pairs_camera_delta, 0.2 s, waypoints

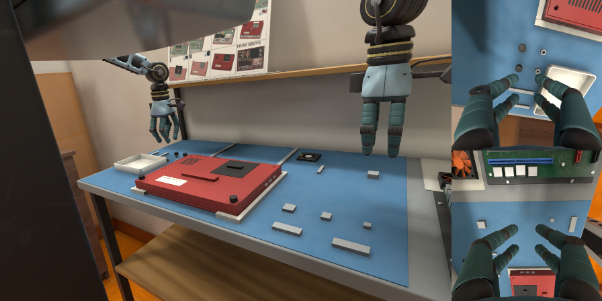R 272 -11 424, 11 95 30, -57 31 -76, 26, tips 19 -21 131, 19 21 131, -19 21 131, -19 -21 131. L -209 -46 863, 8 95 32, -39 32 -86, 24, tips 18 20 131, 19 -20 131, -19 -20 131, -19 20 131. Base. Camera 1073, -11 -95 -30

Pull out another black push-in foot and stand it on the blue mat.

R: position x=+0 y=+0 z=-1 rotation rx=+0.1 ry=+0.0 rz=+0.0 grip=+1 thumb thumb_x=+0 thumb_y=+0 thumb_z=+0 index index_x=+0 index_y=+0 index_z=+0 middle middle_x=+0 middle_y=+0 middle_z=+0 ring ring_x=+0 ring_y=+0 ring_z=+0 | L: position x=-13 y=+3 z=-76 rotation rx=+3.1 ry=-2.1 rz=+7.1 grip=+1 index index_x=+0 index_y=+0 index_z=+0 middle middle_x=+0 middle_y=+1 middle_z=+0 ring ring_x=+0 ring_y=-1 ring_z=+0 | base forward=+0 left=+0 turn_left=+0.0
